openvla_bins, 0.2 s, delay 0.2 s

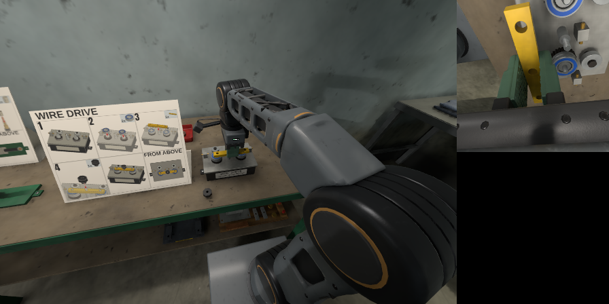R 11 -4 508, -1 73 68, -19 -67 72, 17. Base. Camera 483, 0 -73 -69

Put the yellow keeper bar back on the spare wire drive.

127 128 133 128 128 128 0 128 128 128
